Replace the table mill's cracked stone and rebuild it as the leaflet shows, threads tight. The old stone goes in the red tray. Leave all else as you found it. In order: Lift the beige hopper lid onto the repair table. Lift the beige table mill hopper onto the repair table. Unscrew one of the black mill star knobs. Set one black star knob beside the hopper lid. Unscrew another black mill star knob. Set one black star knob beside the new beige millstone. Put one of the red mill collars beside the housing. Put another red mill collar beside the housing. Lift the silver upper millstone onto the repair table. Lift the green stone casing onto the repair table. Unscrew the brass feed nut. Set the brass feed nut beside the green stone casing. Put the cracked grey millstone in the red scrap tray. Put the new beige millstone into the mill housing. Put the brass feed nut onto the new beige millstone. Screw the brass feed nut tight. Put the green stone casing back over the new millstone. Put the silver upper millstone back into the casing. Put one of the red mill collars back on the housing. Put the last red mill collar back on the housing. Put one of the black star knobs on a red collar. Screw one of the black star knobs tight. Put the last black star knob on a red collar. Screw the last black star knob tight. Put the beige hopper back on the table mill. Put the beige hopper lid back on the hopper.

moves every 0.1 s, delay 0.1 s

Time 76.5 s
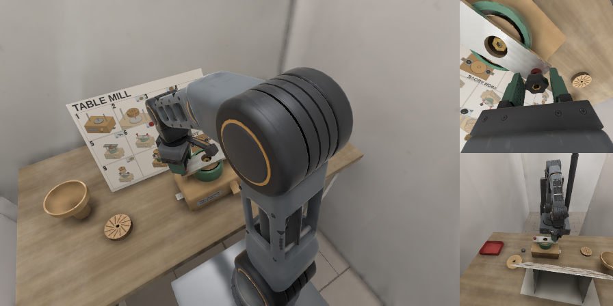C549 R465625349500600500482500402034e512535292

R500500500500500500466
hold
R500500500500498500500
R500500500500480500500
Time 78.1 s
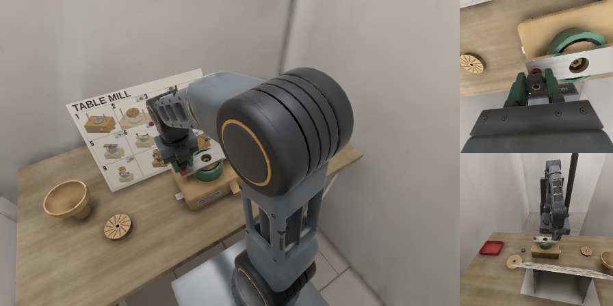C549 R466625349500600499574501568032e512535292

R498500502501442500500
R498500502501442500500
R498500501501442500500
R498500501501443500500
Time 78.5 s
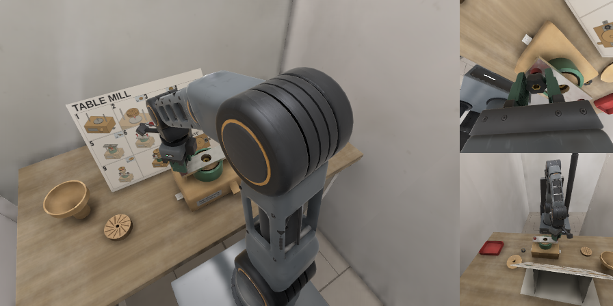C549 R466625349500600499495501600032e512535292

R498500501501443500500
R498500501501442500500
R498500500501442500500
R498500500501443500500
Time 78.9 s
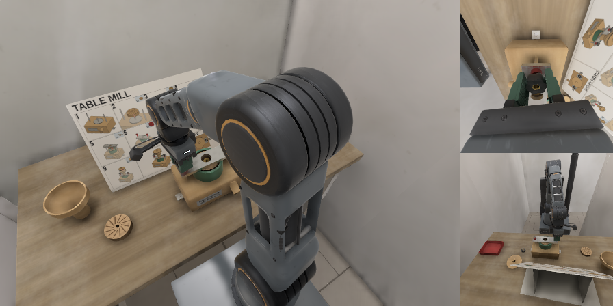C549 R466625349500600499420501560032e512535292

R498500500501443500500
R498500500501442500500
R499500500501444500500
R499500499500462500500
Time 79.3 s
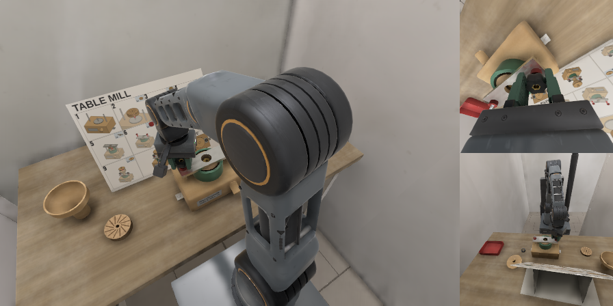C549 R466625350500600500404500472032e512535292

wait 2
R499500499500500500500
hold
R500500500
hold
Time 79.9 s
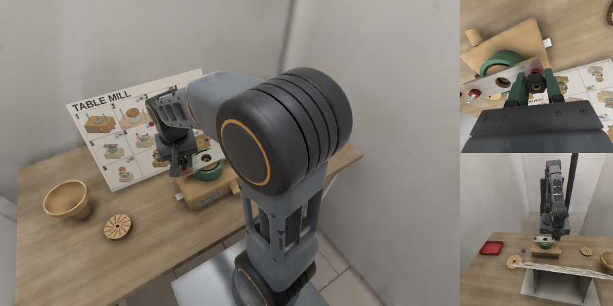C549 R466625350500600500406500466032e512535292

hold
hold
R500500500500500500514
hold
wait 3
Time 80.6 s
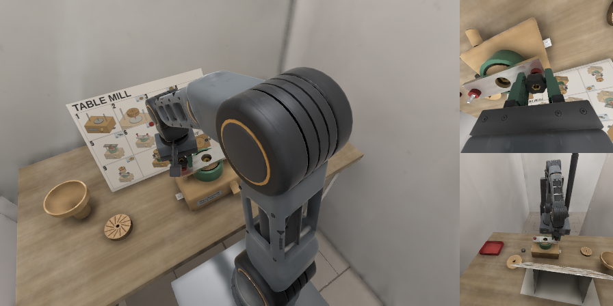C549 R466625350500600500406500466033e512535292

hold
hold
R500500500500515500500
R499500499500539501500
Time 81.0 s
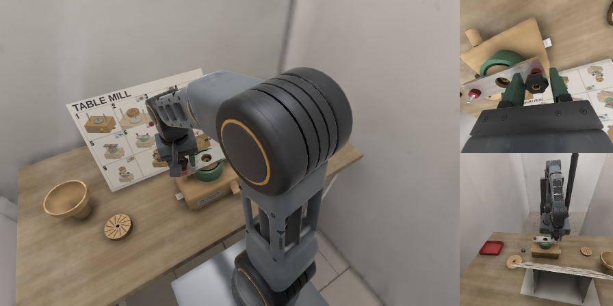C549 R466625350500600500405500468046e512535292

R499500499500553501500
R500500500500557500500
R500500500500558500500
R500500500500558500500
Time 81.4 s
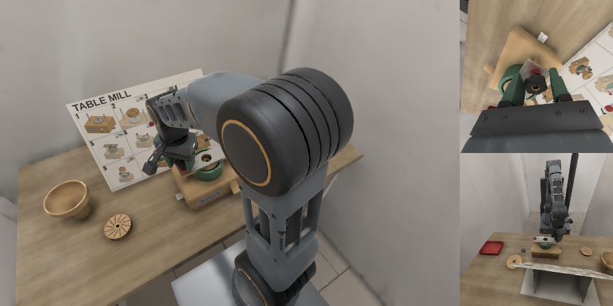C549 R465625349500600500411500545046e512535291

R500500500500557500500
R500500500500557500500
R500500500500557500500
R500500500500557500500
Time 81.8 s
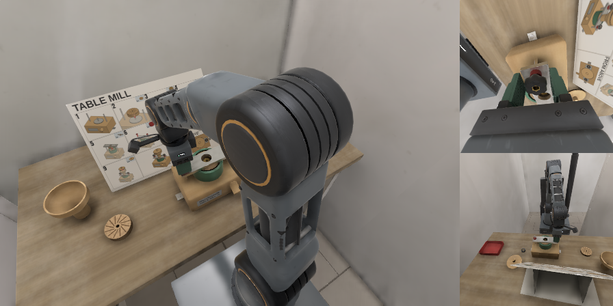C549 R465625349500600500477500597046e512535291

R500500500500557501500
R500500500500557501500
R501499500500557500500
R500500501499558500500
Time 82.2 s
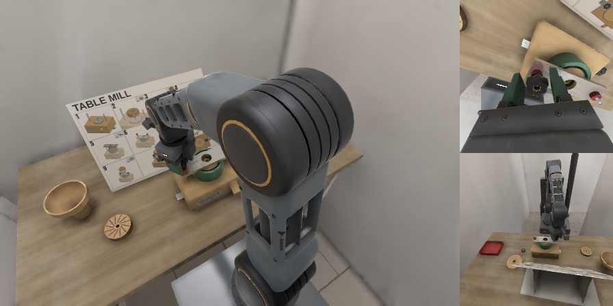C549 R465625349500600500560500580046e512535291

R500500500500558501500
R500500500500557500500
R500500500500557500500
R500500500500557501500
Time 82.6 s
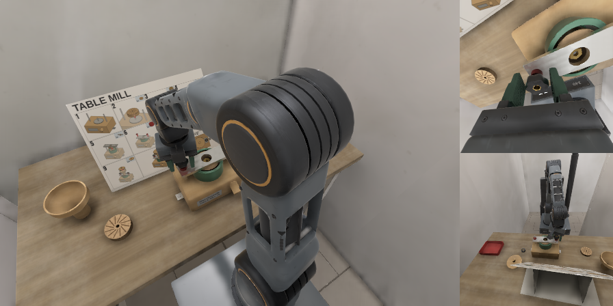C549 R465625349500600500600500505046e512535292

R500500500500557501500
R500500500500558500500
R500500500500558500500
R500500500500557501500
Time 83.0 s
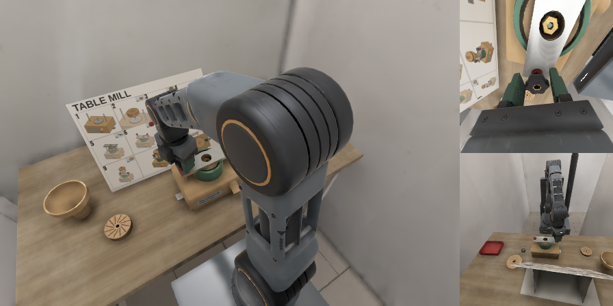C549 R465625349500600500560500420046e512535291

R500500500500557501500
R500500500500557500500
R500500500500542500500
R500500500500519500500
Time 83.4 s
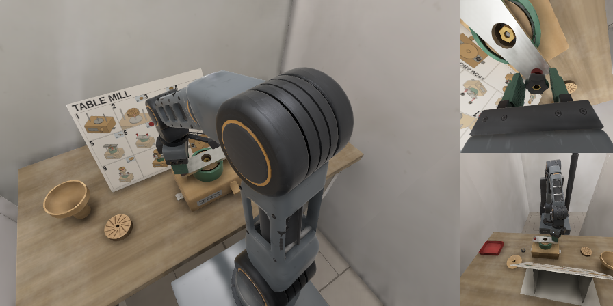C549 R465625349500600500491500400046e512535291

hold
R500500500500500500500
R500499500500500500460
R500499500500500500460
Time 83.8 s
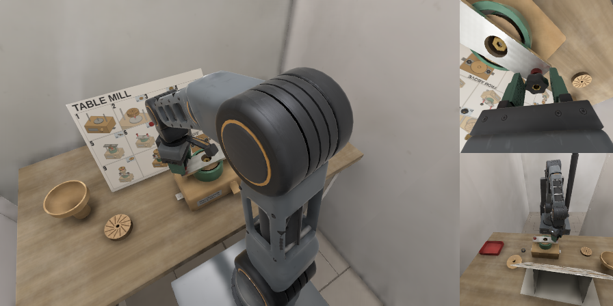C549 R465625349500600500482500402046e512535291

R500500500500500500460
hold
R500500500500500500462
hold
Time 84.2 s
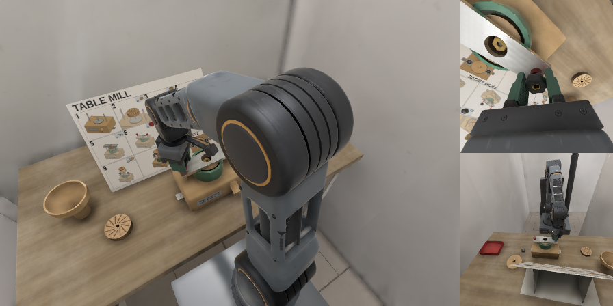C549 R465625349500600500482500402032e512535291

R500500500500499500500
R500500500500484500500
R500500500500462500500
R500500500500448500500
R500500501500443500500
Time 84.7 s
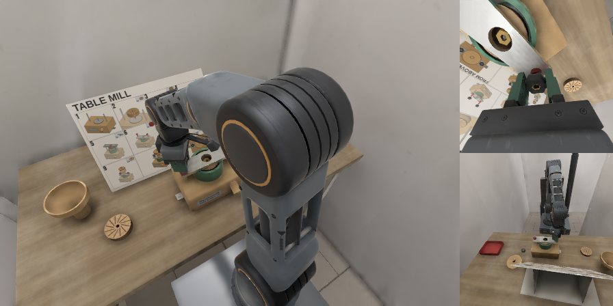C549 R465625349500600500520500402032e512535291

R500500501500442500500
R500500501500442500500
R500500501500443499500
R500500502501443499500
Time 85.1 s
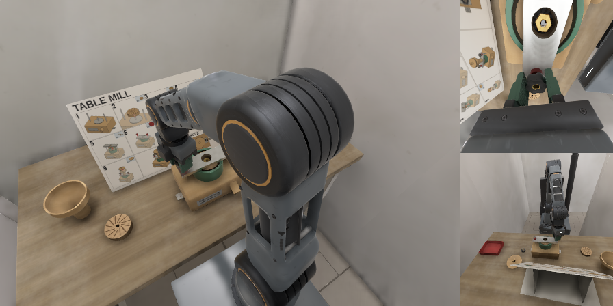C549 R465625349500600500593500462032e512535291

R500500502501443500500
R499500502501442500500
R499500502501442499500
R499500502501443500500
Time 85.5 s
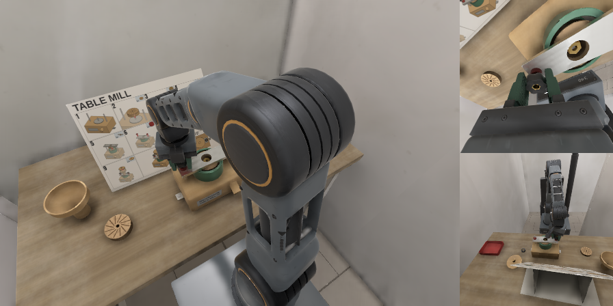C549 R466625349500600499593500537032e512535291

R498500502501443500500
R498500502501442500500
R498500502501442500500
R498500501501443500500
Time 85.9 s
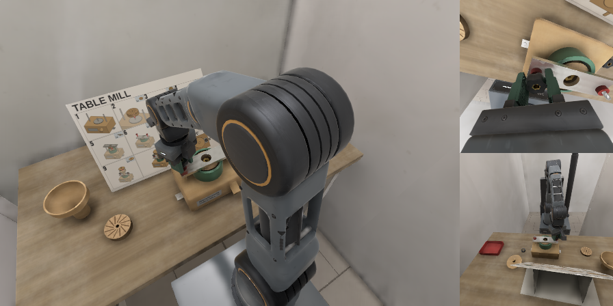C549 R466625349500600499531501595032e512535292

R498500501501443500500
R498500501501443500500
R498500501501442500500
R498500500501442500500
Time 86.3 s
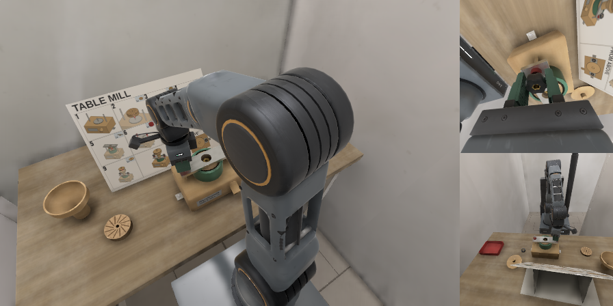C549 R466625349500600499448501585032e512535292

R498500500501442500500
R498500500501443500500
R498500500501443500500
R499500499501443500500
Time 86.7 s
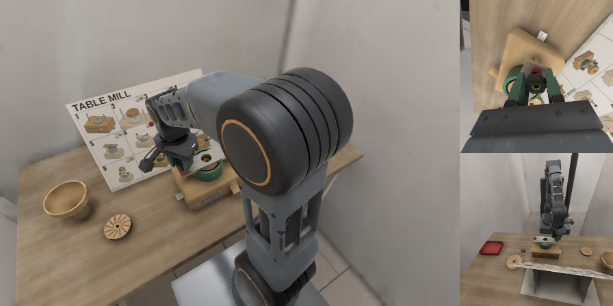C549 R466625350501600500401501515032e512535291

R499500499500457500500
R499500499500481500500
hold
hold
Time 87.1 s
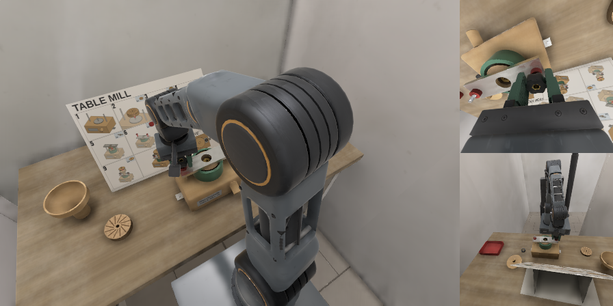C549 R466625350500600500406500466032e512535291

R499500499500500501514
hold
hold
hold
hold
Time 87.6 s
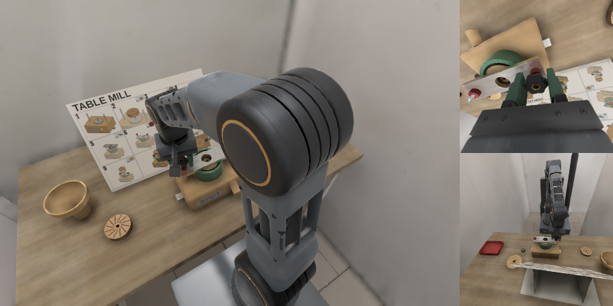C549 R465625349500600500406500466046e512535291

hold
R500500500500506500500
R500500500500527500500
R500500500500547500500
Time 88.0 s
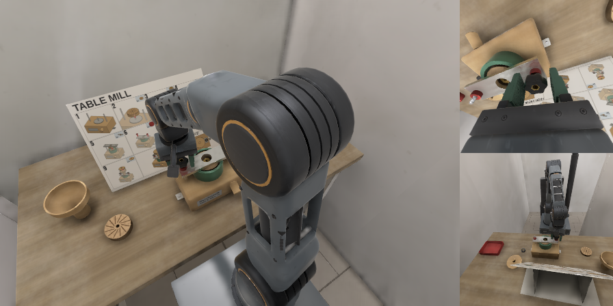C549 R465625349500600500401500483046e512535291

R501500500500556500500
R500500500500557500500
R500500500500557500500
R500500500500557500500
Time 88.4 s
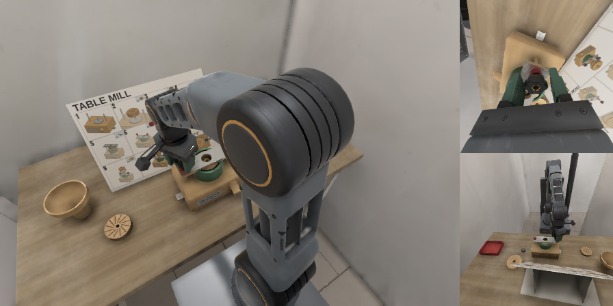C549 R465625349500600500430500571046e512535291

R500500500500558500500
R500500500500557501500
R500500501500557501500
R500500500500558500500
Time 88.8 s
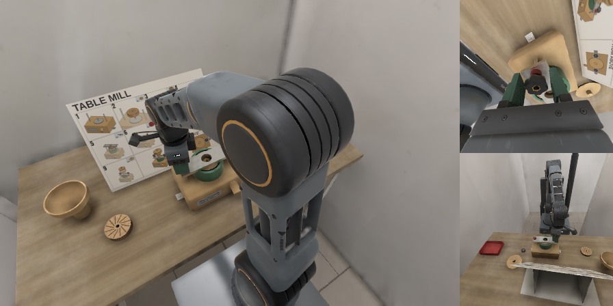C549 R465625349500600500499500600046e512535291

R500500500500557500500
R500500500500557500500
R500500500500558501500
R500500500500557501500
